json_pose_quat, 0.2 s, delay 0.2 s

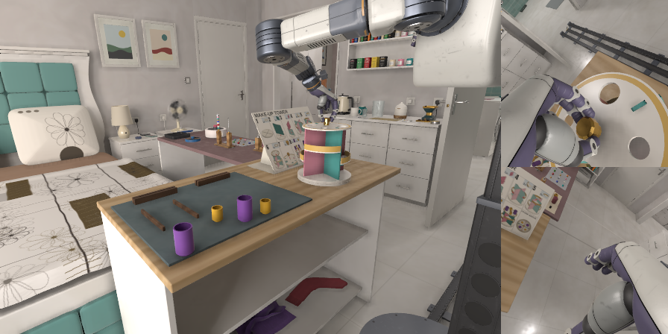R 370 -389 543, 0 0 -100, 100 0 0, 96, tips 15 -12 123, 21 106 124, 4 106 125, -13 107 122, -28 104 102. L 505 22 252, 0 0 -100, 16 99 0, 22, tips 15 -29 124, 24 -65 125, 6 -67 125, -10 -40 61, -21 -40 56. Base. Camera -324 876 403, 82 -49 -29, -51 -86 -3
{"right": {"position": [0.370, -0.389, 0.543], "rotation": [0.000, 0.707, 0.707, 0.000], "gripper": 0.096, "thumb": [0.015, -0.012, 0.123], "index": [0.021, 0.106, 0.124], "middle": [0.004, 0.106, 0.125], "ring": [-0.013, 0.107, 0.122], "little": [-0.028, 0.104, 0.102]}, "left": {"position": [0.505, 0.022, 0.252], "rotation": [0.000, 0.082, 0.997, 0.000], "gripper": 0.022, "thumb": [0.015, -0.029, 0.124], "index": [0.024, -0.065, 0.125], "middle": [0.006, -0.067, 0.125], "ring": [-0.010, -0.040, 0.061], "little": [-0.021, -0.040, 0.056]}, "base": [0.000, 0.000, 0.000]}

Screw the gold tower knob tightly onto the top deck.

{"right": {"position": [0.370, -0.390, 0.542]}, "left": {"position": [0.506, 0.020, 0.252], "rotation": [0.001, 0.422, 0.907, 0.000], "gripper": 0.007, "thumb": [0.016, -0.045, 0.120], "index": [0.022, -0.058, 0.123], "middle": [0.006, -0.059, 0.122], "ring": [-0.010, -0.041, 0.057], "little": [-0.021, -0.040, 0.053]}}
